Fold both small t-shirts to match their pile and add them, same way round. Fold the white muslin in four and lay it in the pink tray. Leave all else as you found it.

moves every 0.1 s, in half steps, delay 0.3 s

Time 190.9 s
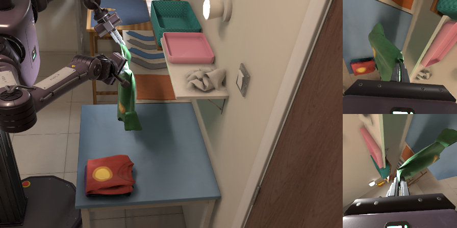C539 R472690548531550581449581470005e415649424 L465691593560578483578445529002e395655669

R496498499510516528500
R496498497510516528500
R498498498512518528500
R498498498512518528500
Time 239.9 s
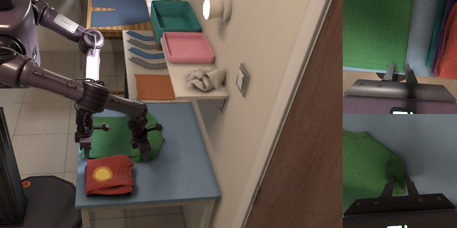C539 R496797535516598509543501410033e452679484 L433798532499600503515503401028e430690593

Re498510502
R498502500
hold
hold
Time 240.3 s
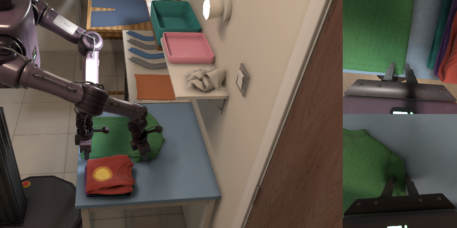C539 R496799535516598510543502410033e451681483 L433800532499600504514504401028e429691591

R496502501498500500495 L497502504500500500495
R495502503
R495502505500500500494 L499502506500500500494
R495502507 L499502508500500500494
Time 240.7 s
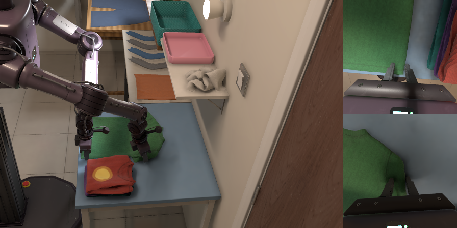C539 R496799535516598510543502410033e451681483 L433800532499600504514504401028e429691591

R493502507 L499502508
R493502505498500500494 L497502508500500500495
R493502507 L497500508
R495502507498500500494 L497500508500500500496
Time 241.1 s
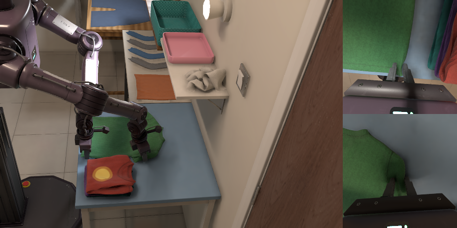C539 R496799536516598510542502409027e451681484 L433800532499600504514504401017e429691592

R493502509 L498502510
R493500509500500500495 L498502510498500500497
L498500510
R495502505500500500497 L497502508
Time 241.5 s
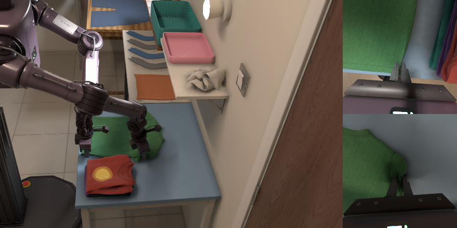C539 R495799537516598509542501409015e451681485 L432800534499600504514504401007e429691593

L497502506
R496500501500500500497
L497502504502498500504
hold
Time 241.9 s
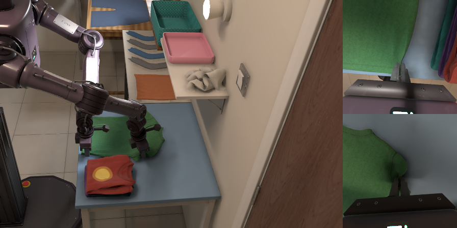C539 R495799538516598510542502409004e451682485 L432800535500600503514503401004e430691595

L497502504500500500500
hold
R498502502500500500504
hold
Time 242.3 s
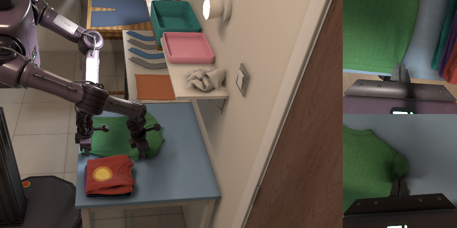C539 R495799538516598510543502410003e451682485 L432800535499600504515504401004e429691594

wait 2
Re493522495
Re486536486
Re482540485
Re481540489
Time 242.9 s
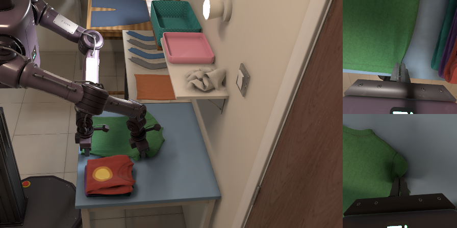C539 R495799538516598510543502410003e450683484 L432800535500600504514504401004e429691594

Re481540491
Re479540493
Re479540495
Re478538497
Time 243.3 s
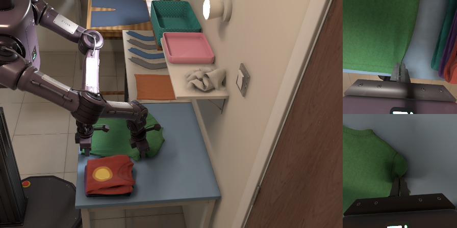C539 R495799538516598510543502410003e446691480 L432800535500600504514504401004e429691594

Re476538498
Re475538502
Re475536504
Re475534506
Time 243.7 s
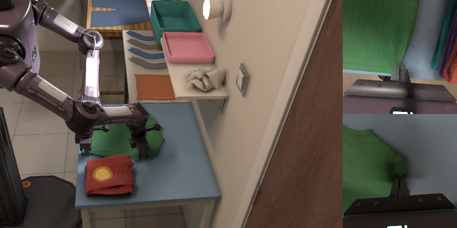C539 R495799538516598510543502410003e442699478 L432800535500600504514504401004e429691594

Re472534508
Re472534510
R496500499e476530508 L497500504
R496492499498502500500e487516506 L497496504498500500500
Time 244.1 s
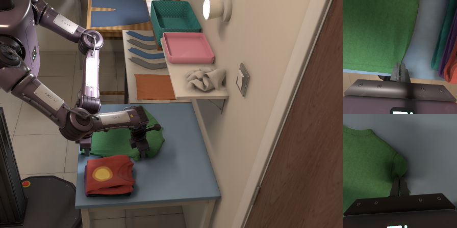C539 R495799538516598510543502410003e436706478 L432800535500600504514504401004e429691594

R497484504496506497500 L497490504496500499500
R499474508494508497500 L499484504494500499500
R496466510494510499500 L497480506492500499500
R496464512494512497500 L497480508490500498500
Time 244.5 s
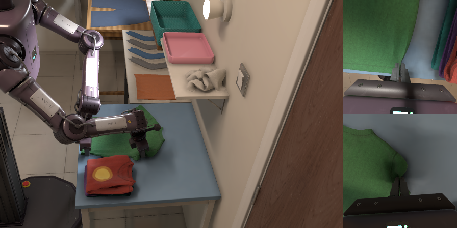C539 R495798538516598509541502409003e432710478 L432800535500600503514503401004e430690596

R496466515494512497500 L496480510490500498500
R495468519494512497500 L496482512490500498500
R494470523494512497500 L496482514490500498500
R494474527494512497500 L496486515490500498500
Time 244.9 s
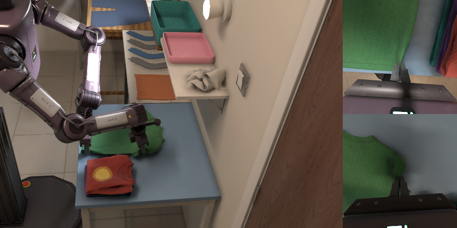C539 R494792540518598504534497406003e433710480 L432796536501600497514497401004e431688603

R495478530494512497500 L495488517488500498500
R493482533494512497500 L497490520488500498500
R493488533494514497500 L497492522490500498500
R492494535493514495500 L495496521490500500500
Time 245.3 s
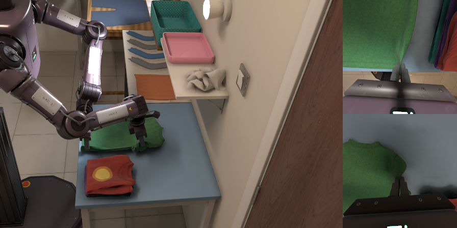C539 R494786545520598498525493404003e434710486 L432792539502599490515489402004e431686612

R493498533493514495500 L495498519490500500500
R493502533495512495500 L495502519488500498500
R493506533495512495500 L495504519488500498500
R493512531495514495500 L495506517490500498500
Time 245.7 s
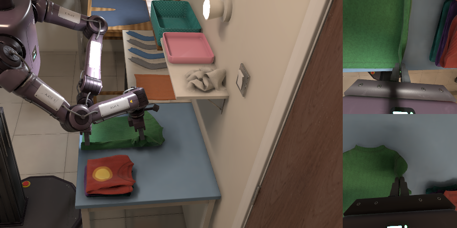C539 R493784553522597491515488402003e434709495 L431791543502598482515481403004e429685622

R494518527495514493500 L496508515490500498500
R495524521495512493500 L496512514488500498500
R493526517497512493500 L496514510488500498500
R496528514497512493500 L497516508490500498500e489502519
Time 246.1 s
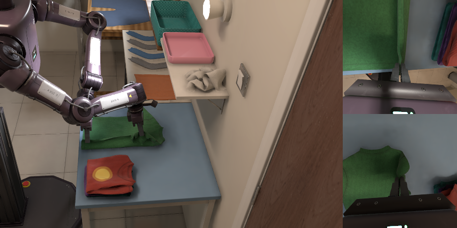C539 R492787560524596485505483401003e434708504 L431792548503596474514474405004e426685630

R496528510497512495500 L497516506490500498500
R497522504497508495500 L498512502492500497500
R496514501499506496500 L498508500494500497500
hold
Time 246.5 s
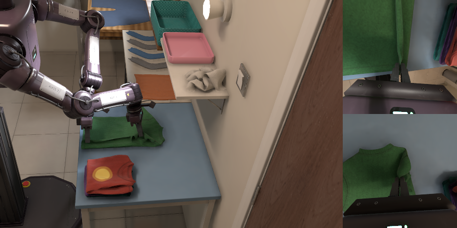C539 R491793564527594479495480402003e432707511 L430796550504594466514466407004e423686635

R496500497500500500500
hold
hold
hold
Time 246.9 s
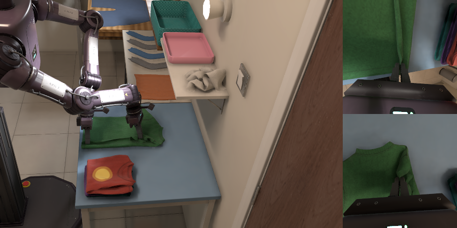C539 R491796565528593477491479403003e432707513 L430797550506593463513462408004e422687636

hold
R499498496 L498498498
L499498496
hold
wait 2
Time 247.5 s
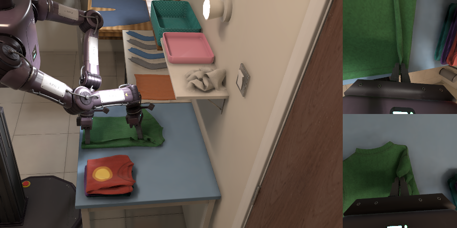C539 R491796565528593477491479403003e432707513 L430797550506593463513463408004e422687636

R496496497500500500513 L498498500500500500512
R496496497502500500514 L498498500502500500513
hold
R498498498502500500513 L500498498502500500514
R498498500502500500500 L500498500
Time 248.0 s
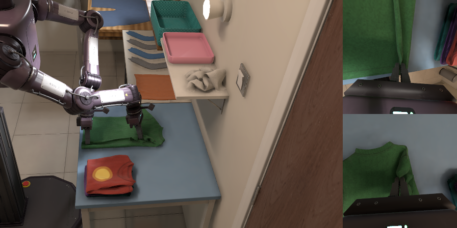C539 R491796565528593477491479403003e432707512 L430797550506593463513463408004e422687636

R496498499504500501500 L498498500
R496498499 L498498502
R498498502504500501500 L498498502502500500500
R497500508506500501500 L496500510506500501500
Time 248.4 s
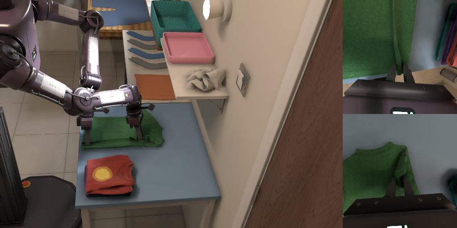C539 R491796565527594479491481402019e432707511 L430797550505593464514464408018e422687636

R496502515510498502500 L495502517510500502503
R494502527518496503500 L493502529516500503500
R492500537524494504500 L492502535522500503500
R492494537524492504500 L492496535526500504500
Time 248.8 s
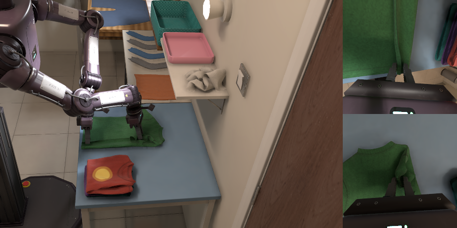C539 R490796566527595483492484402019e432708511 L430797552505594467514467407018e423686635

R491488531522492503500 L495490534524500504500
R493486517516492503500 L499486534516498503500
R495484503508492503500 L503486533508496501500
R499480496504494503500 L507484533504496501500
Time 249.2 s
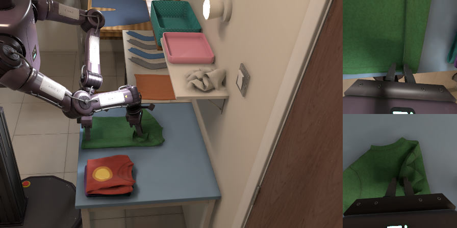C539 R489796574525597500497500400019e432709507 L429797560502598482514482403021e425684633

R500478490504494503497 L510482536504496501500
R499478484504494501497 L515480535504496501500
R500476476502494500500 L517478533504496501500e499472518
R501472468502492502500 L521476532504496501500
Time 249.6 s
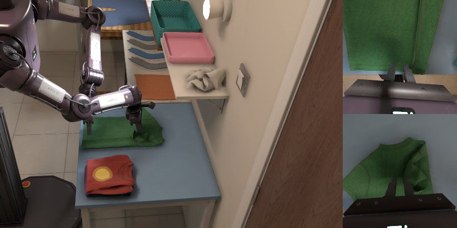C539 R489792575522597507502506400019e432709504 L430793567502599488517488402021e424680637

R503472458504492503500e500506464 L525474532504496501500
R504470448504494503500 L527474533
R503470442504496503500 L530474531504496501500
R504474446502496502500 L527478522
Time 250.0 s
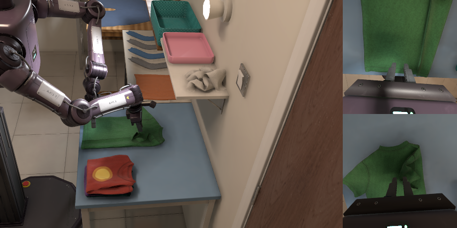C539 R490787570521597510507509401016e433711495 L435789575502600491520491402021e424674641

R503482456502496502500 L520484515502498500500
R499490478 L509490507
R497496491 L502496502
hold
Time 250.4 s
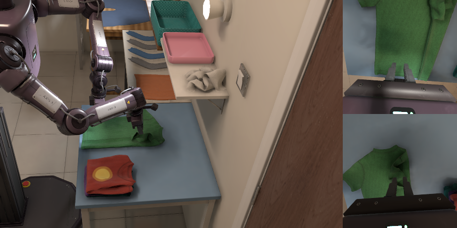C539 R491781558519597513511511401016e432711486 L441784581501600493523493403021e423670644

hold
hold
hold
R498498500
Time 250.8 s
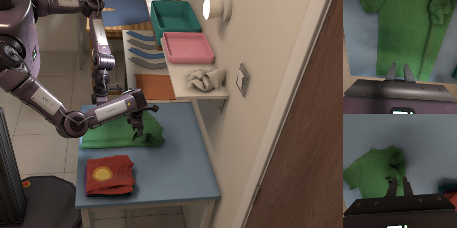C539 R491781556519597513511511401016e432711485 L442783582501600493523493403021e423670644

R500500502
hold
R498498500
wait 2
R499504496500500500497 L504498511500502500500
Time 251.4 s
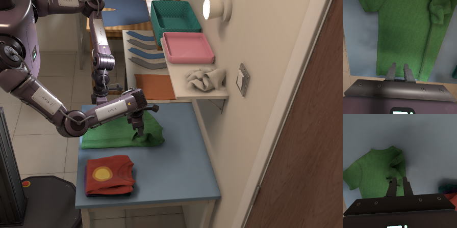C539 R491781557518597513511511401016e432711486 L442783582501600493523493403021e423670644

R501508492498500498494 L510496524500506498500
R502514490498498498500 L520494538499510496500
R502516490498498500500 L527494549499514496500
R504520488498498500500 L530496555499516496500
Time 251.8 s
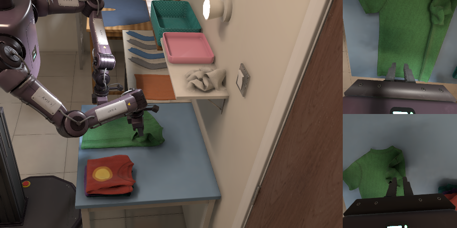C539 R491782556519597513511511401016e432711485 L443783584501600493521493402021e422669646

R504520490498498500497 L532496552499516496500
R504520490498498500500 L534496552501516496500
R501518492498498500497 L537496550499516494500
R499518494496498497500 L537498548499516494500e478508521
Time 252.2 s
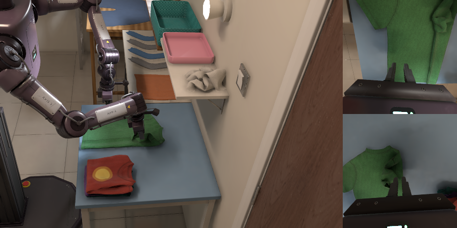C539 R493786554519598511513509401004e432711485 L450782596504600492509491401021e417666651

R499518496 L537498548499516494503e479514519
R498516498498498500500 L537500548499516494500
R498516500 L541502547499516494507
R498516500498500500500 L541506545497518493500
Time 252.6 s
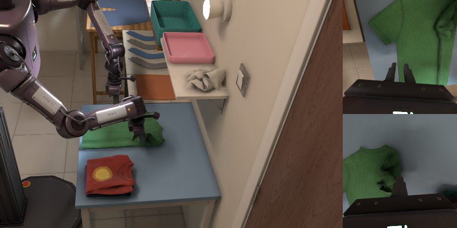C539 R493791553520598510514507401000e432712485 L458782607507599490496491401021e413666656

R498516498 L542508543497518493504
R498514500498500500500 L542508543497518493500
R498514500496500499500 L540510539499518494500
R498510500 L532508529499514494500
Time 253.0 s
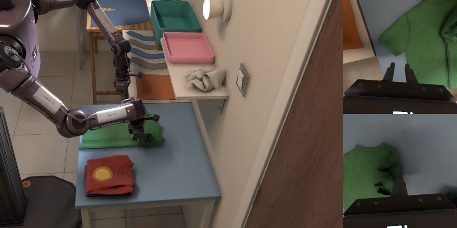C539 R493795553519598508515505401000e432712487 L468783617510599487483489402032e412666657

R498506502 L523504518499508496500
R495502507 L511500510500504498500
R492498515498500498500 L502498502500502498503
R490496525496500497500 L498498498
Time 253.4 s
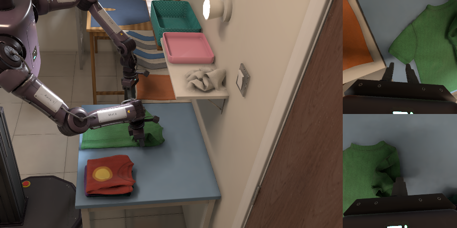C539 R493798554519598506515504401000e433712489 L475785624512598485472488405032e413667655

R488496537496500499500
R489496541
R488496541
R486494540502500500500
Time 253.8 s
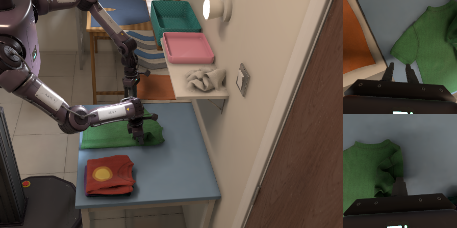C539 R491798559520598504515501401000e433711494 L476786625513598485471489405035e413667655

R486492540504500501500
R486494538506500501500
R486496540508500501500
R486500540508500499500
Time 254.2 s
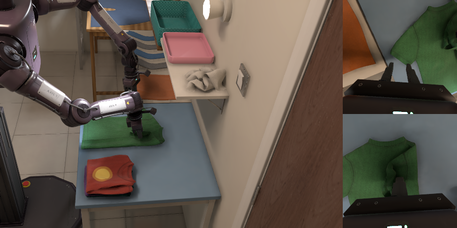C539 R489797569520598505515502401000e433710501 L476786625513598484471489405035e413667655

R483500542510500500500
R483502542510500502500
R481502542512500502500
R482500536512500502500
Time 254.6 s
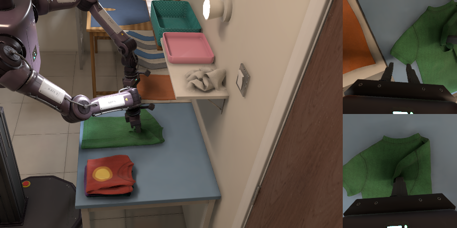C539 R486797578519597511515508401000e431710505 L476786625513598485471489405035e413667655

R483498528510500502507
R486496514506500503500
R486494502501500504509
R481490493499500504500
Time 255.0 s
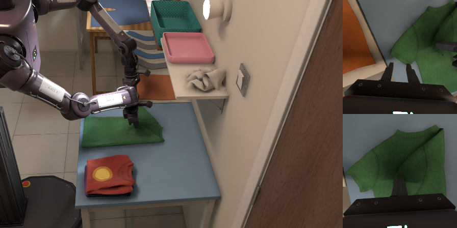C539 R483797587518597519515516402000e430711509 L476786625513598485471489405035e413667655

R476486488497498506503
R468484485497498506500
R464480482497500504504e487516482
R457476477497500504500
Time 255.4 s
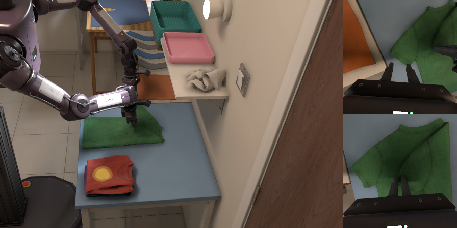C539 R479796586514597518515516402011e429712507 L476786625513598485471489405035e413667655

R451474474497500506503
R448472473
R446472473497498504500
R453476476497498504500
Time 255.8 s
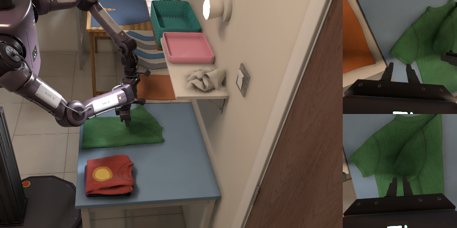C539 R470791582511598517514515402018e426716501 L476786625513598485471489405035e414667655

R466482483499500504500
R483490489
R495496495500500502503
hold
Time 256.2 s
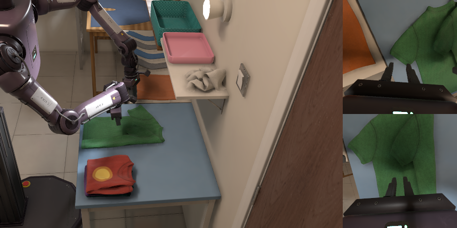C539 R461786578509598516515514402018e421720497 L476786625513598485471489405035e414667655

hold
hold
hold
hold
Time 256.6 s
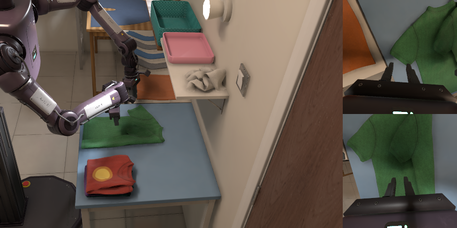C539 R460786577508598516514514402021e421720497 L476786625513598484471489405035e414667655

B500501500
B500508500
B500521500
B500532500
B500535501
B500530501
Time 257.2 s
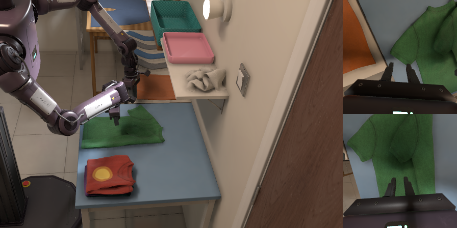C539 R460786579508598516514515402021e420720501 L476785626512598485471489405035e413667659

B500517501
hold
hold
hold
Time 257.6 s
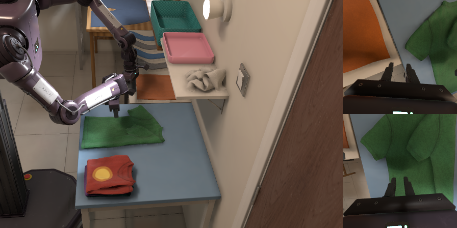C539 R457786595508599515515514402021e419720513 L473786643513598484472488405035e411667672

hold
hold
hold
hold
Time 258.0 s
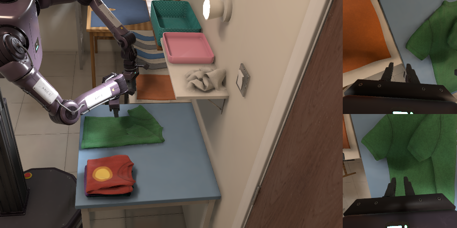C539 R458786592508598516514515402021e419720512 L474785639513598485471489405035e411667671

hold
hold
hold
R498498500e516488501
